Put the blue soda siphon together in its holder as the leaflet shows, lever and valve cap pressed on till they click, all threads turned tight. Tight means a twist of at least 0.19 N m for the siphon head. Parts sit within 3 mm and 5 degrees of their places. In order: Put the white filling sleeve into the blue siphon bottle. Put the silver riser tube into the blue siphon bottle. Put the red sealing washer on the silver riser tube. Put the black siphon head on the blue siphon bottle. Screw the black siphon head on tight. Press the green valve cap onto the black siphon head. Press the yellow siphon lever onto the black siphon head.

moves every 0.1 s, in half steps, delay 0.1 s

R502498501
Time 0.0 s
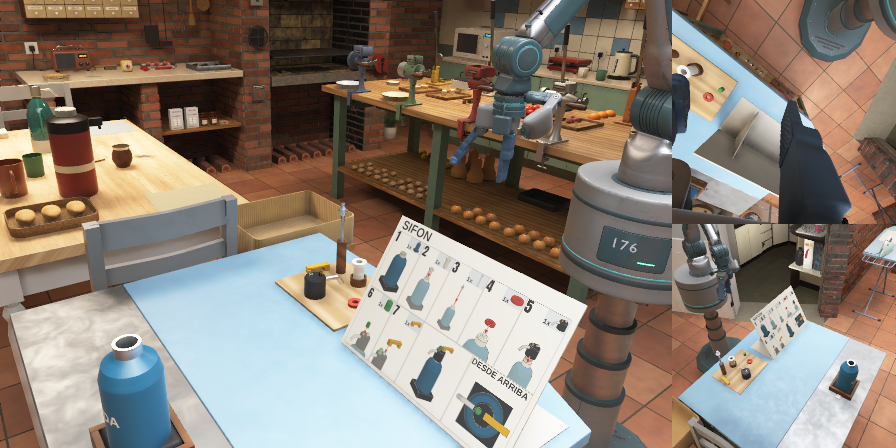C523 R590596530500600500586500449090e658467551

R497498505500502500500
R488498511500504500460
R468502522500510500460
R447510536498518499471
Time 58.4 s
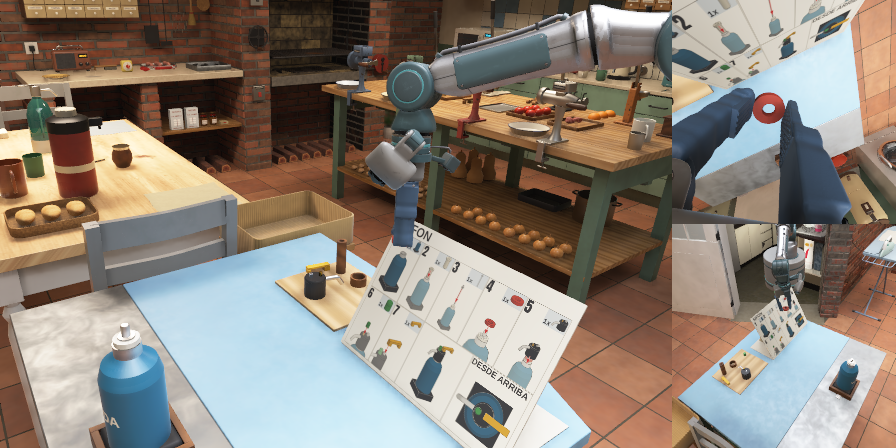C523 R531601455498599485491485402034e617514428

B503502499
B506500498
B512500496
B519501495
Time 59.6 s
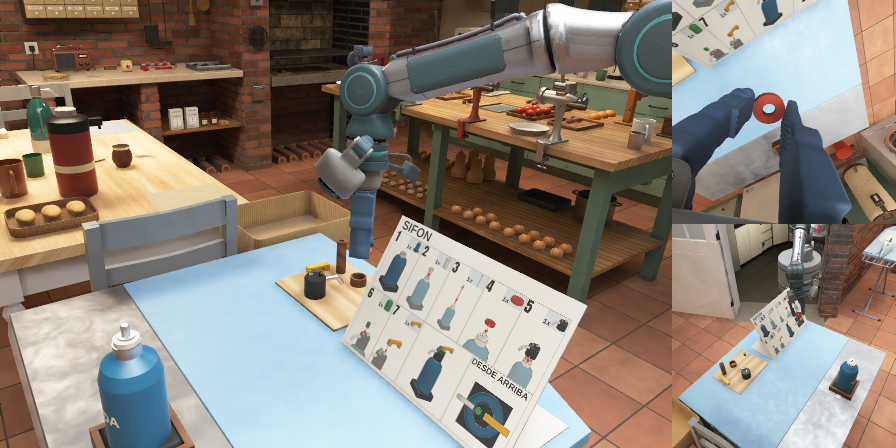C523 R508601442497599485483485403034e592514408

B565502482
B567502481
B569502480
B571502480
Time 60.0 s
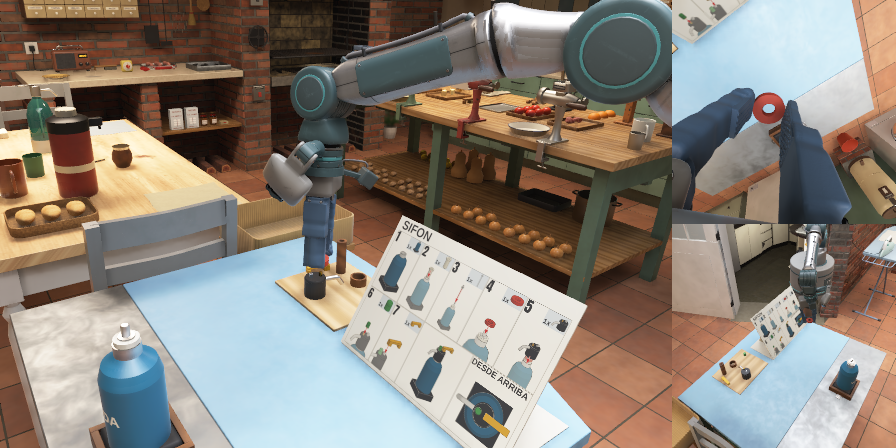C523 R489602433496599485478485404034e571514395

B572502480
B572502480
B571502480
B570502480
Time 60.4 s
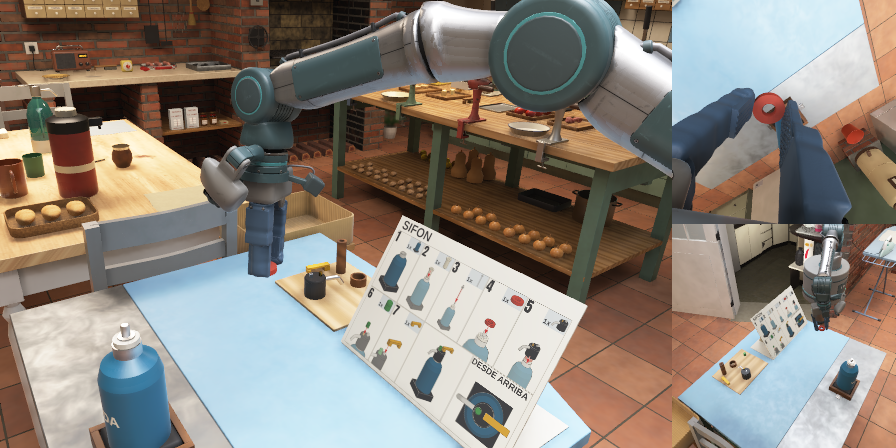C523 R472602426496599485473485405034e554514386

B569502481
B566502482
B563502482
B559502483
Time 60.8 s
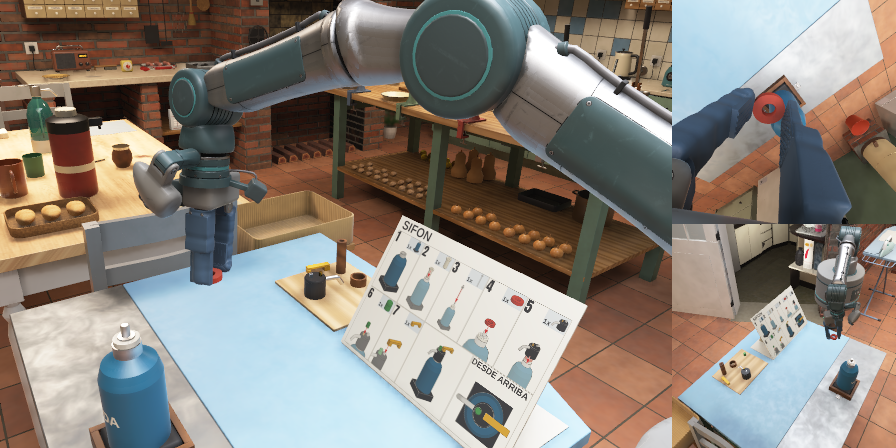C523 R450602419495599486467485407034e527513372

B555501484
B551501486
B546502487
B541502489
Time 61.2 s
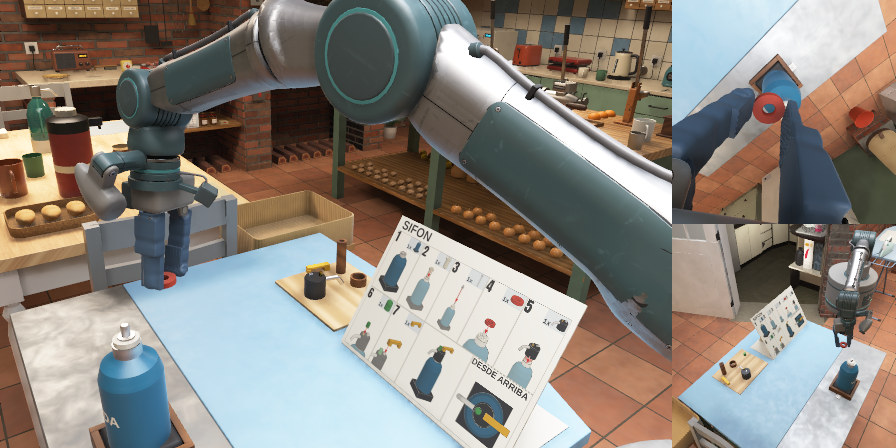C523 R435602416494599486463485408034e510513365

B535501490
B528501492
B522501494
B516501496
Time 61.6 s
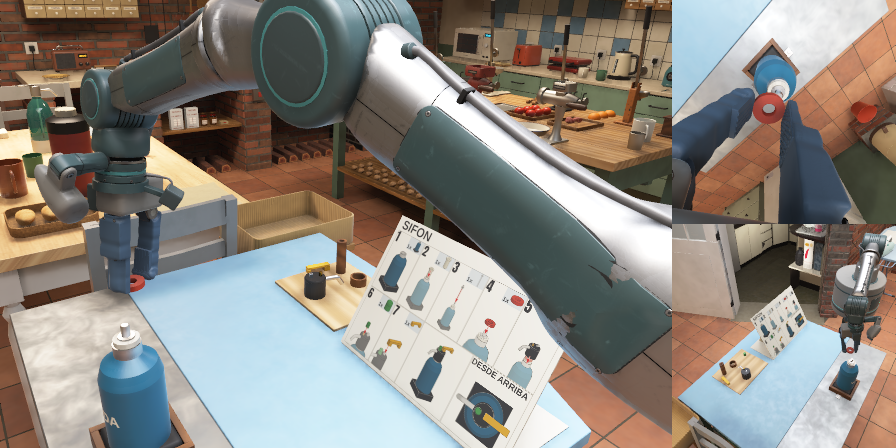C523 R427602414494599486461485409034e502513361

B509500497
hold
hold
hold
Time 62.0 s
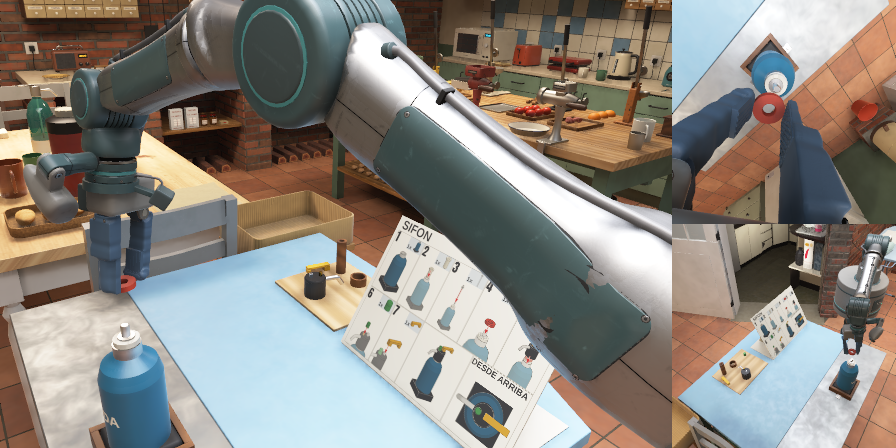C523 R425601413494599486460485410034e498513360

hold
hold
hold
hold
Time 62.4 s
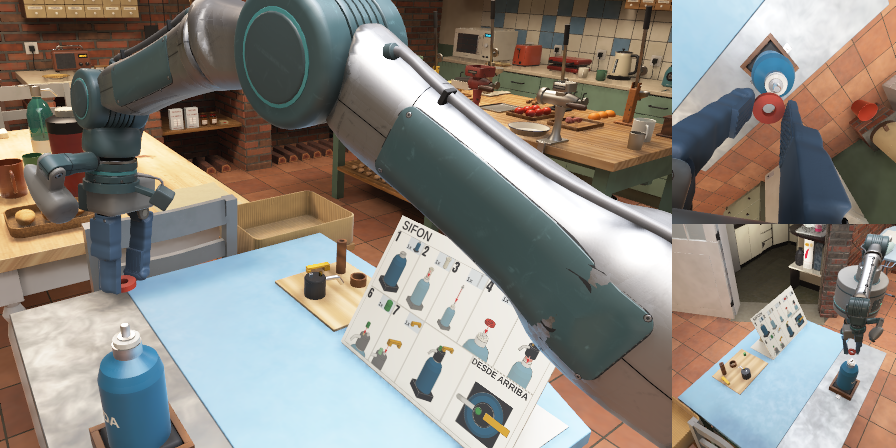C523 R425602413494599486460485410034e498513360

R505504495
R503514489
R503528481
R505538478
R504532484
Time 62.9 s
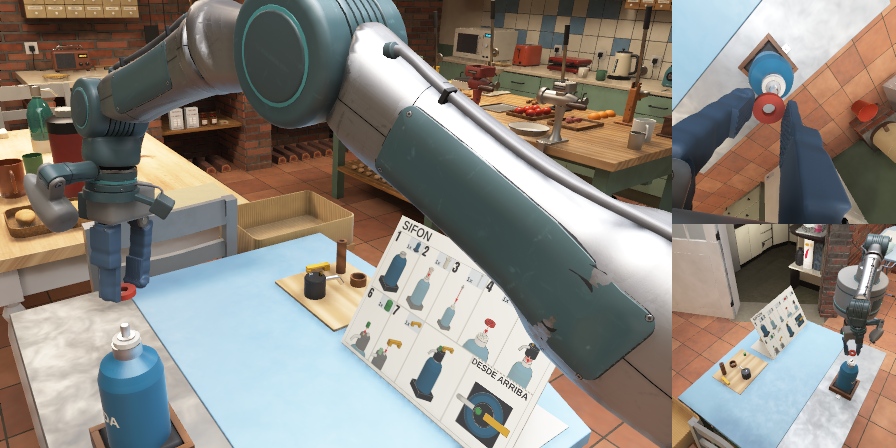C523 R425606411494599486460485410034e498513359

R504520491
R503508495
hold
R504498499
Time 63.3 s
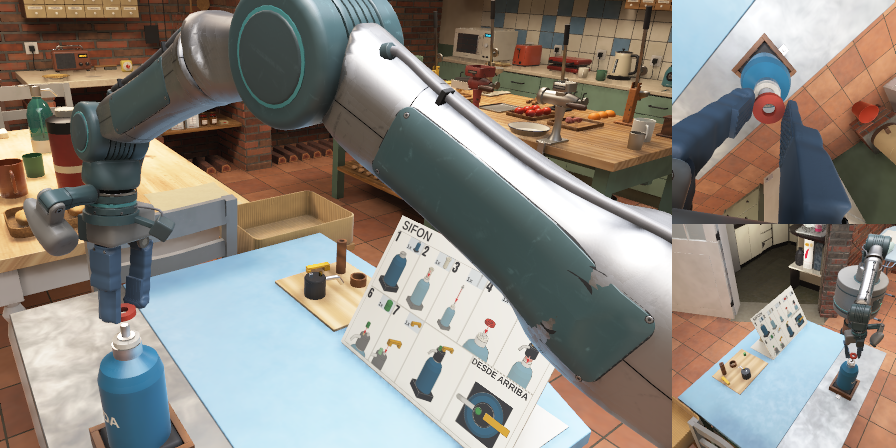C523 R425611409494599486460485410034e497513359

hold
R504498499
R502506500
R502514500
R501518498
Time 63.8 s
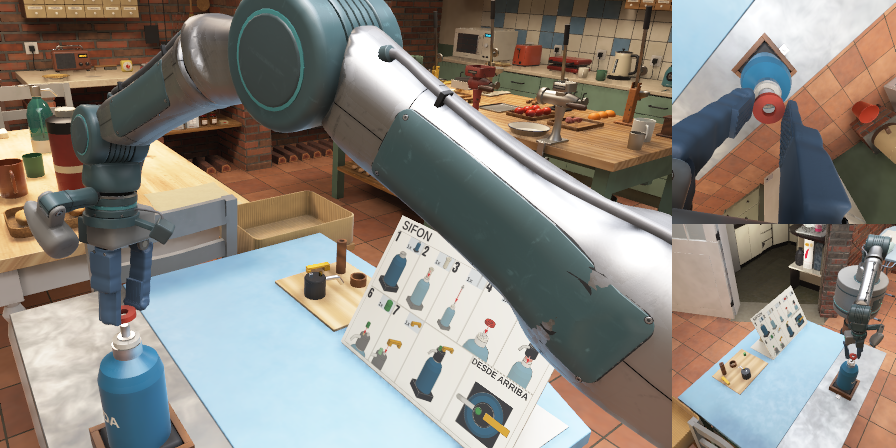C523 R425612409494599486460485410034e497514359

R503516497
R503514497
R504514499
R504514499
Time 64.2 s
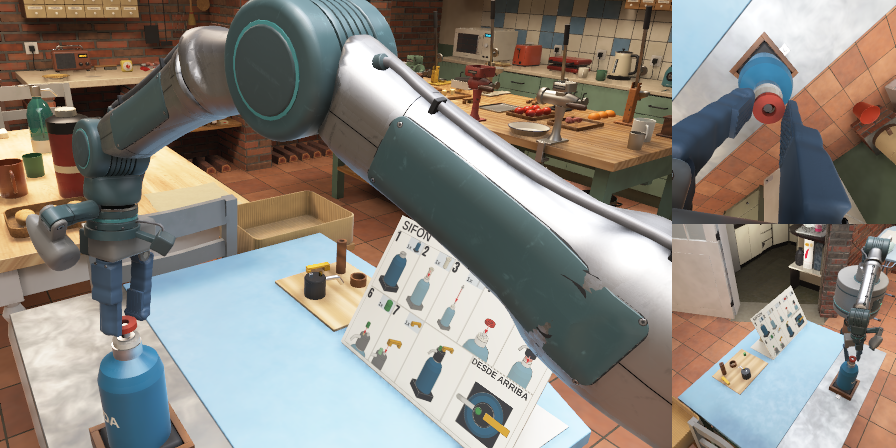C523 R425616409494599486460485410034e496516360

R504512499
R504510499
R504508499
hold
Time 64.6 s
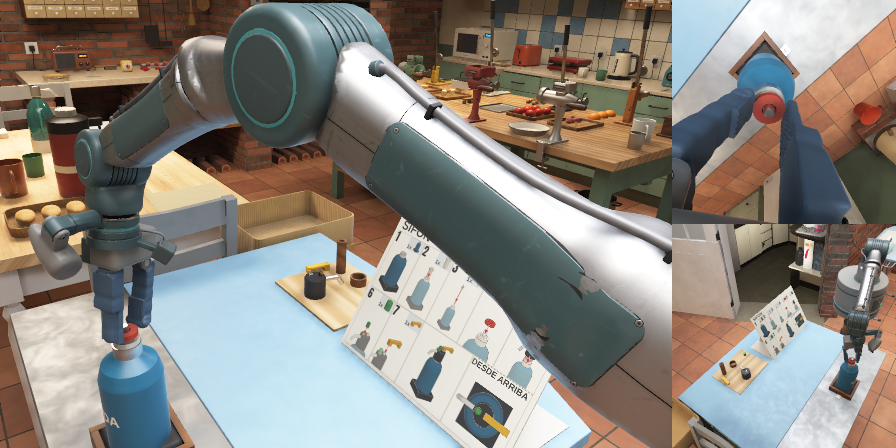C523 R425620409494599486460485410034e496517360

hold
R502500500500500500510
R501500498500500500509
hold
hold
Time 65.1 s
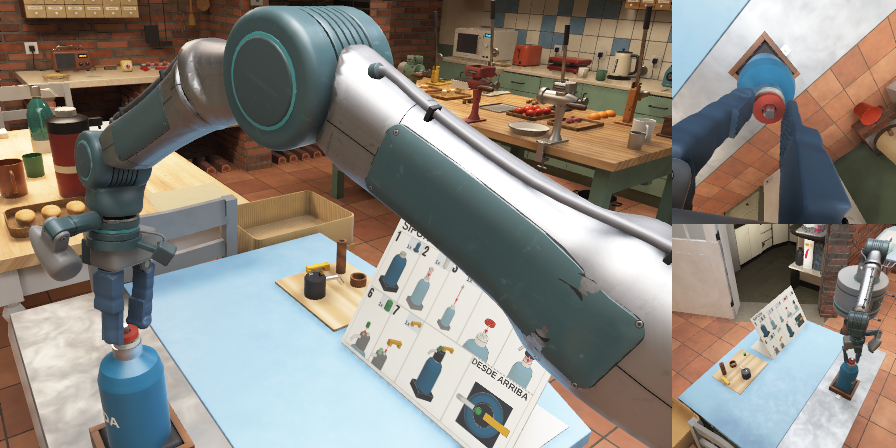C523 R425620409494599486460485410040e495518360

R504494499
R503486497
R503478495
R502468493500502500500
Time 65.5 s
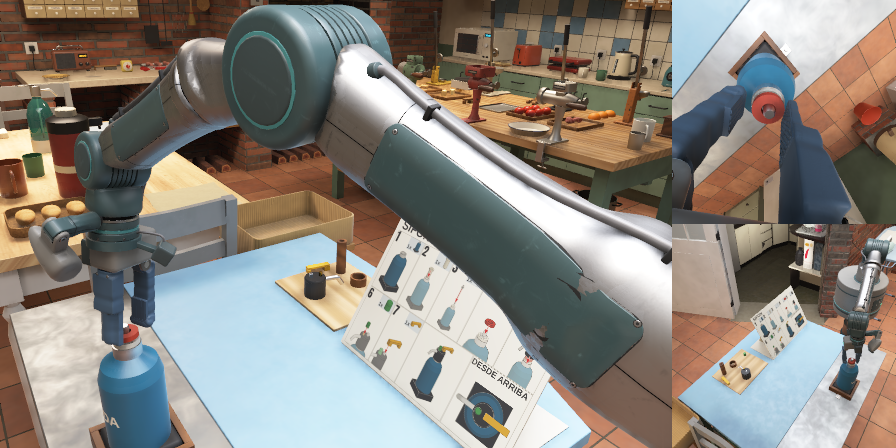C523 R425619409494599486460485410043e496517360

R501462496500506500521
R495458495500520500500
R486456493502538500500
R472456486503560497500
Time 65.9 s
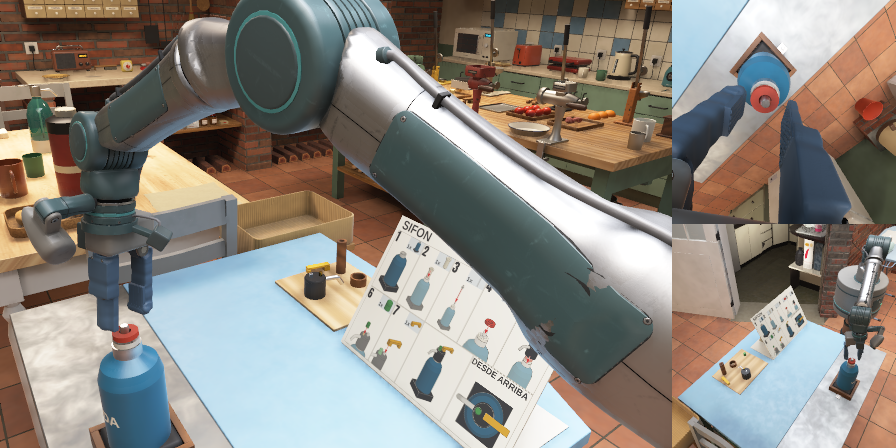C523 R424612408493599487454485413043e497514359

R460456479503576495500
R453462475503586495500
R453470475503586495500
R455484478503572495500
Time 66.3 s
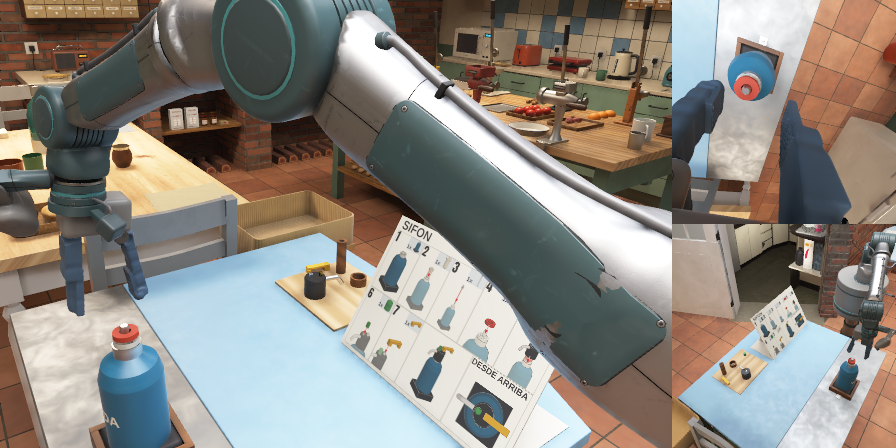C523 R415604405491599493416489448064e495511353

R463498482501554498500
R479508489501536498500
R494510493502520500500
R501506496500508500500
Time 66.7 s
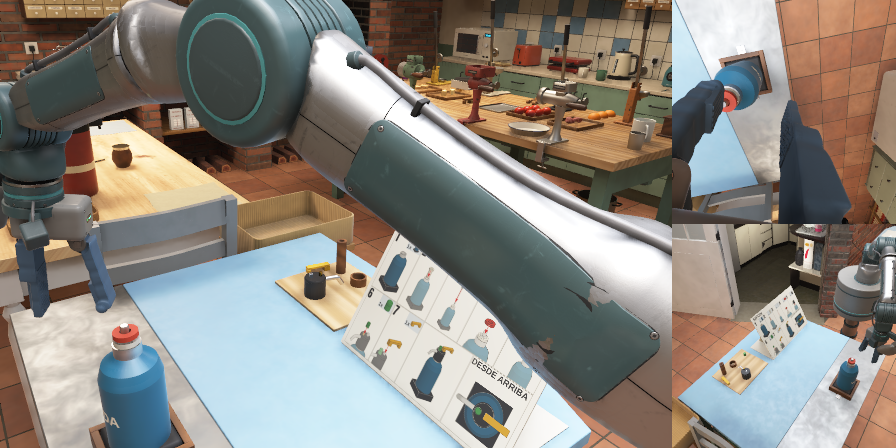C523 R407603401492600499401492488064e490515350

hold
R504498499
R504498499500500502500
hold
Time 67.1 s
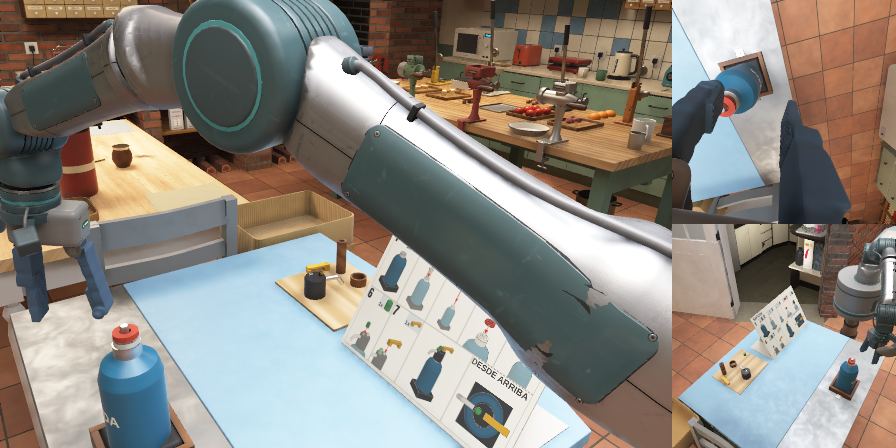C523 R407605401492600499401492491064e489515350

hold
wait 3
R501496498
hold
R503496497
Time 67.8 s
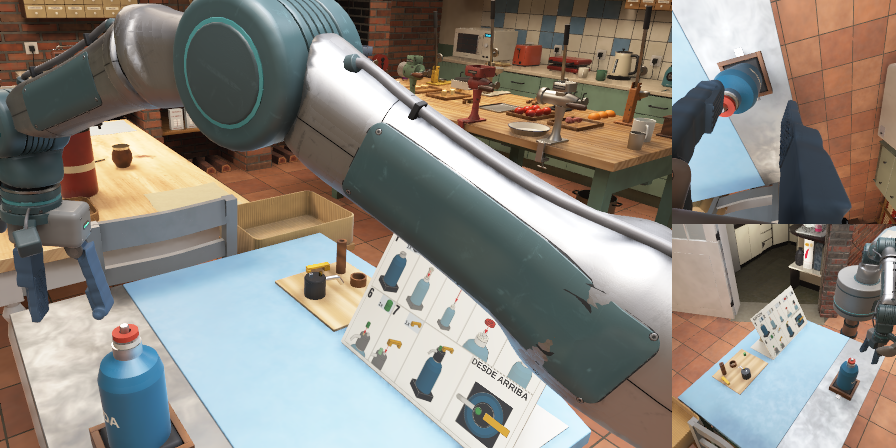C523 R407605401492600499401492491064e489515350

hold
hold
B499500500
B494499501
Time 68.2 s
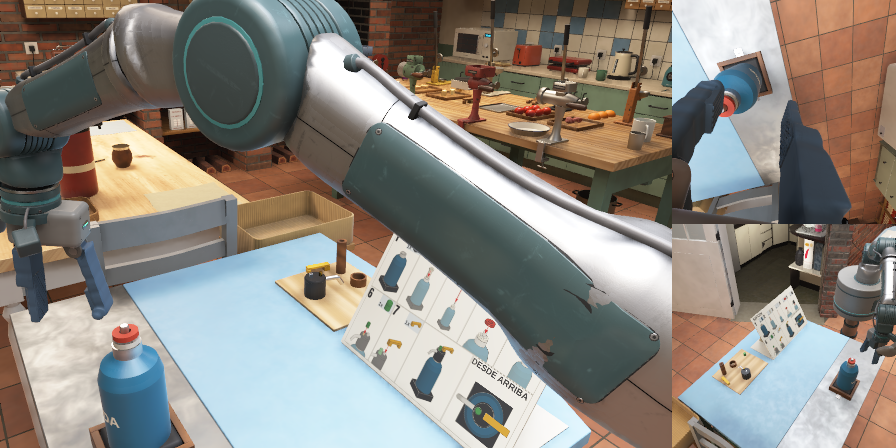C523 R407604401492600499401492491064e489515350

B487499503
B480498504
B473497505
B467496506
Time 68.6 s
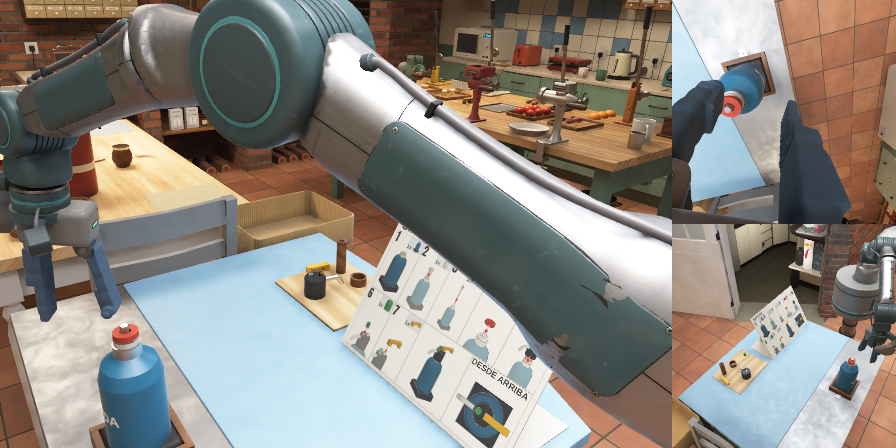C523 R411604402492600499401492490064e496514353

B461496507
B455495508
B449494509
B444494510
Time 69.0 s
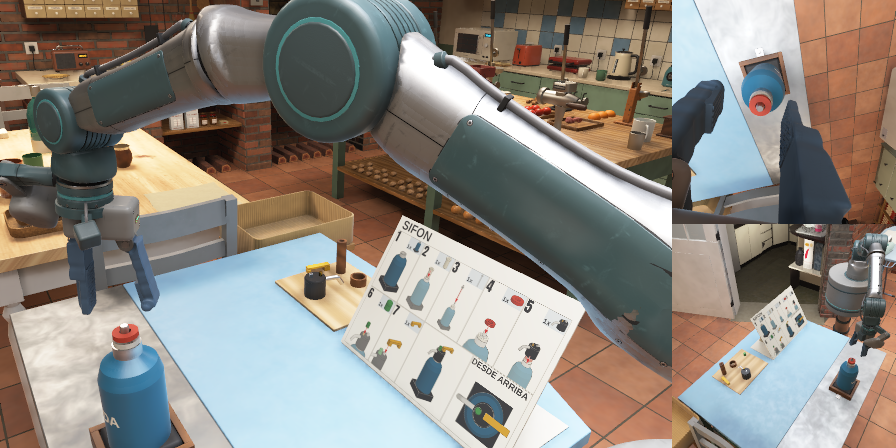C523 R425604407492600499401492488064e512515361

B440494511
B437493512
B434492513
B431492513
